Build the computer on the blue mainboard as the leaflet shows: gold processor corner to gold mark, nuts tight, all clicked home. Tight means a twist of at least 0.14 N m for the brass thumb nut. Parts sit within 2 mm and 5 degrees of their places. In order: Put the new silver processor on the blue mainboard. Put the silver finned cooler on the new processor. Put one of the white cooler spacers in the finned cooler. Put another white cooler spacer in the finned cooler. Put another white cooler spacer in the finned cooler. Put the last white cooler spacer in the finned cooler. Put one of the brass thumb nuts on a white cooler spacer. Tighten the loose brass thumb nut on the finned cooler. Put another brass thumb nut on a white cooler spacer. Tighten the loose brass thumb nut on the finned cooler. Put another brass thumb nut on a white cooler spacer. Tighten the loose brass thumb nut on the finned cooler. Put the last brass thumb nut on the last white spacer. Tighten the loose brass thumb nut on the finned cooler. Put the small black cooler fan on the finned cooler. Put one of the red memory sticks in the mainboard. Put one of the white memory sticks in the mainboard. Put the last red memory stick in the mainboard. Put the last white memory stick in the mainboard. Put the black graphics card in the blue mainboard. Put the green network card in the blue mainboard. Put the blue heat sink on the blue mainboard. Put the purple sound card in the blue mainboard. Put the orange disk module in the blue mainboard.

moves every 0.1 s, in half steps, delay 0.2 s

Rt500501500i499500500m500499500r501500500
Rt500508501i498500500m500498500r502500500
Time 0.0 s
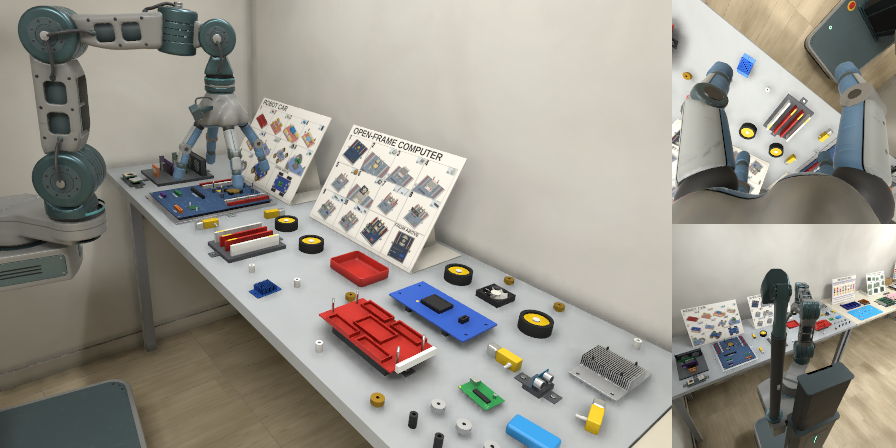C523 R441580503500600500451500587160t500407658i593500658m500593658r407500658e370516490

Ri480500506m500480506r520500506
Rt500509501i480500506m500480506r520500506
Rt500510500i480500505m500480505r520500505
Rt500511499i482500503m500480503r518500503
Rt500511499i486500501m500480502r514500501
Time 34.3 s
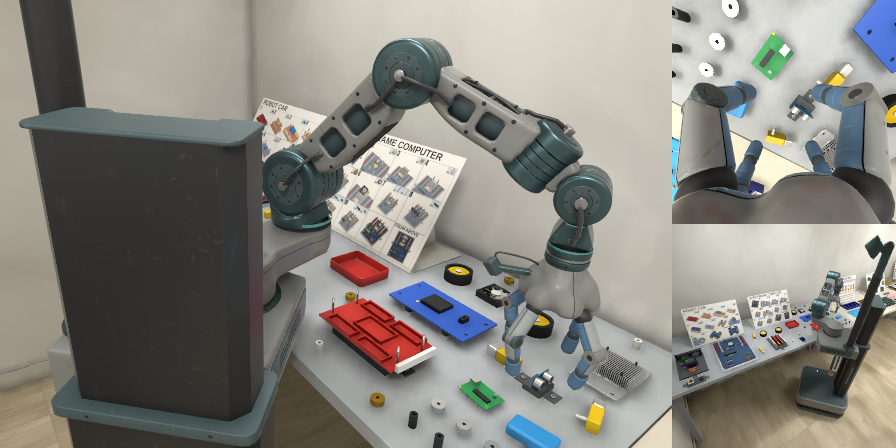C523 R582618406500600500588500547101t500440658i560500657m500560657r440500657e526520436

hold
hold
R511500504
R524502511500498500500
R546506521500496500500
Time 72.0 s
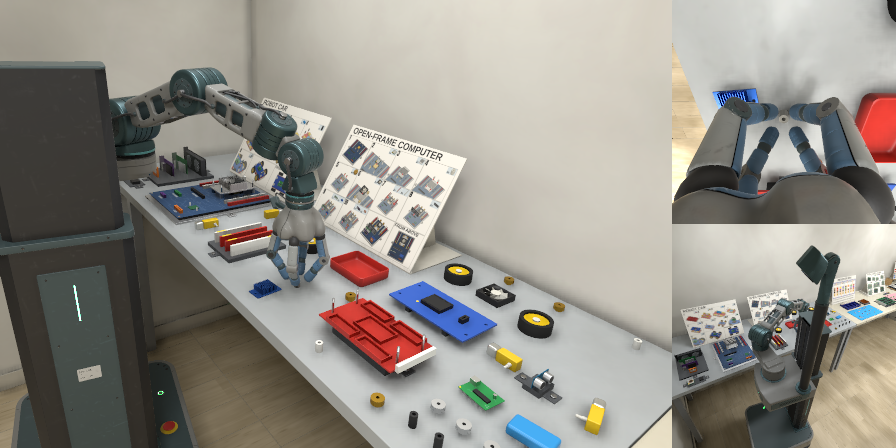C523 R482635490500600500599500487028t500476658i523500658m500523657r476500657e425545525

hold
hold
hold
Rt500506500i495500500m500495500r504500500
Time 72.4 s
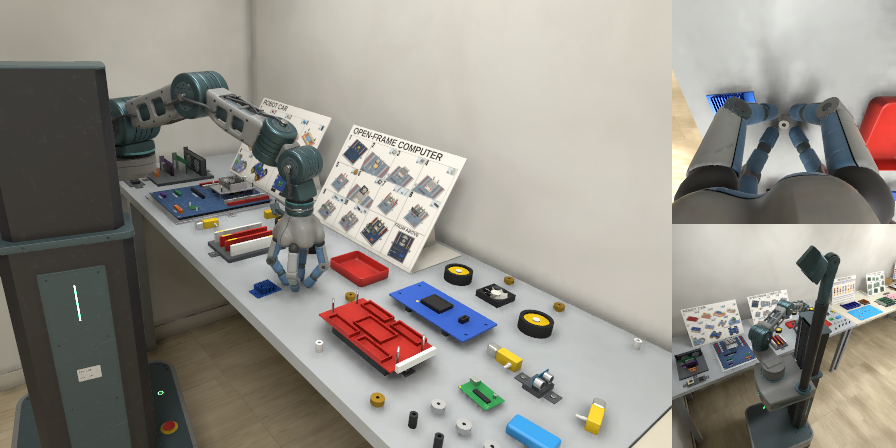C523 R482637489500600500599500487028t500476658i523500658m500523657r476500657e425545524

hold
Rt500506500i495500500m500495500r504500500
Rt500506500i494500500m500495500r505500500
Rt500506500i495500500m500495500r505500500
Rt500506500i494500500m500495500
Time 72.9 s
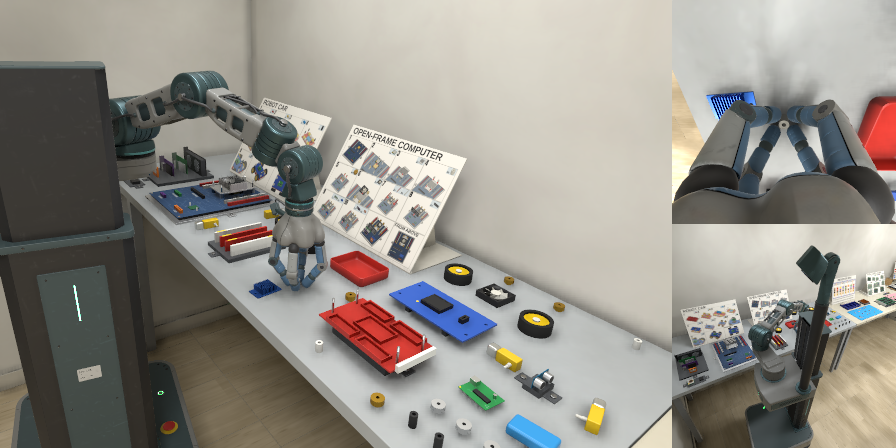C523 R482637490500600500599500487016t500483658i518500658m500518658r481500657e425545524

Rt500506500i494500500m500495500r505500500
Rt500500499i499500499m500500499r505500500
Rt500502499i497500499m500497499r501500500
Rt500507497i492500496m500491496r506500497
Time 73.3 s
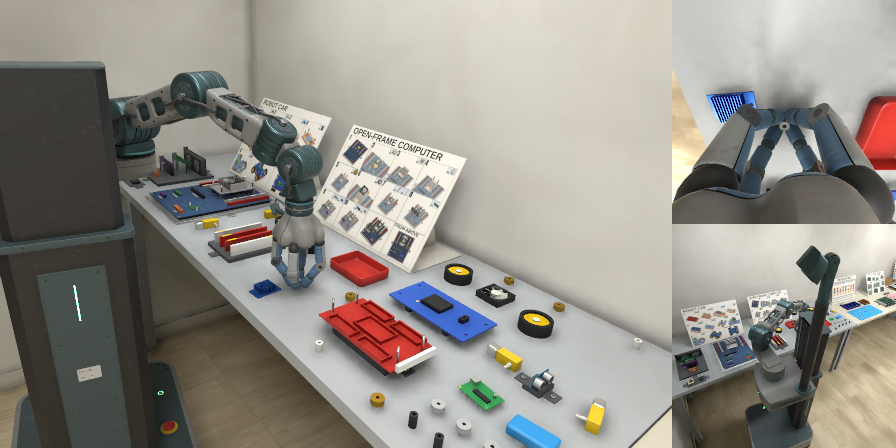C523 R482637489500600500599500487010t500487659i514500659m500516659r485500658e425545524

Rt500511495i486500493m500486493r510500494
Rt500510495
R500494500
R500484500t500508496
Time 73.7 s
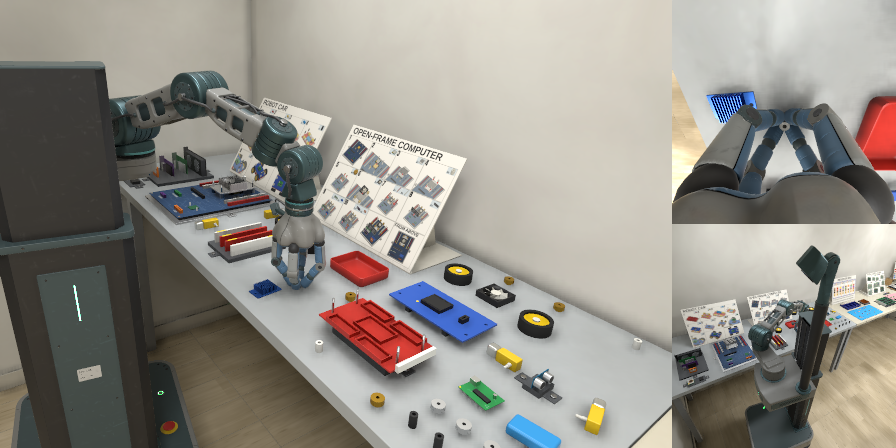C523 R482637490500600500599500487008t500488658i513500658m500515658r486500657e425545524

R500466500
R498444502e487480510
R494436511500496500500
R486446524500492500500
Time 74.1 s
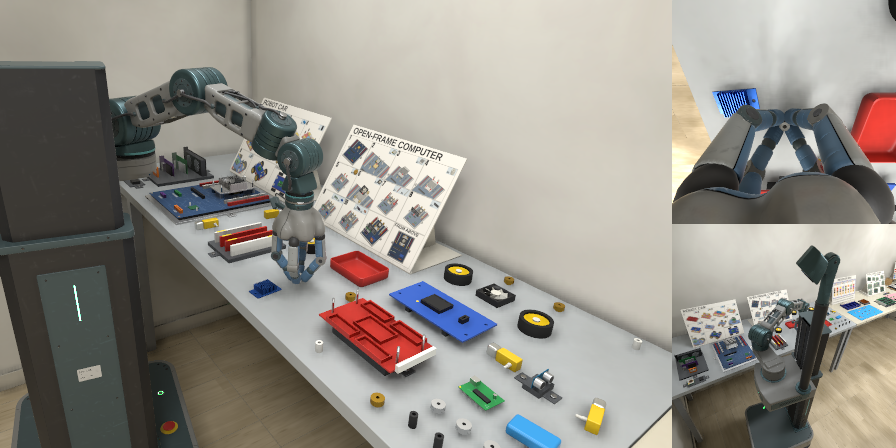C523 R482632490500600500599500487008t500488658i513500658m500515658r486500657e424543525

R475464546500484500500
R464480568500476500500
R454490586500470502500
R448496595500466502500m500486493r510500494
